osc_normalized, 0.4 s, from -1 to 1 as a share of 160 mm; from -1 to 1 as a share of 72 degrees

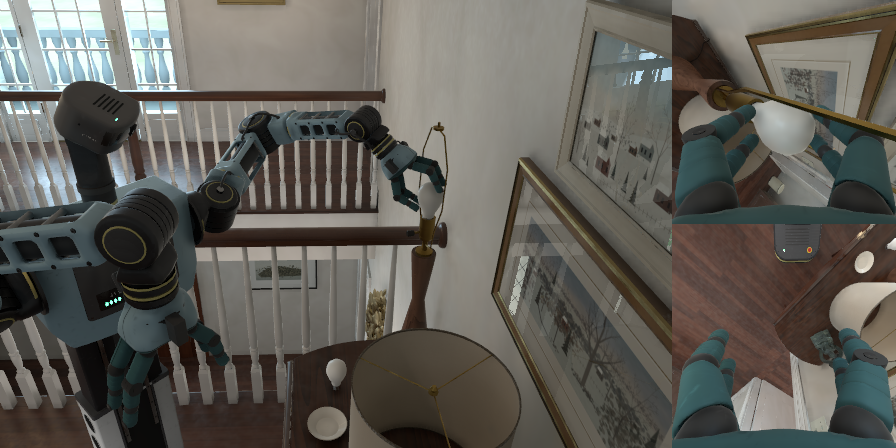R 492 -128 1475, 0 0 -100, 0 100 0, 112, tips 19 -66 131, 19 66 131, -19 66 131, -19 -66 131. L 397 600 1432, 71 26 -66, 62 23 75, 58, tips 19 37 131, 19 -37 131, -19 -37 131, -19 37 131. Camera 951 -326 1973, -58 64 -51, 74 68 1

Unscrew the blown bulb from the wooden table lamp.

[0.001, 0.003, 0.000, 0.000, 0.000, 0.000, -1.00, 0.000, 0.000, 0.000, 0.000, 0.000, 0.000, 0.000, 0.000, 0.000, 0.000, 0.000, 0.000, 0.000, -0.007, 0.002, 0.001, 0.001, 0.106, 0.46, 0.000, -0.032, 0.001, 0.000, 0.042, -0.004, 0.000, 0.039, -0.004, 0.000, -0.037, -0.004]
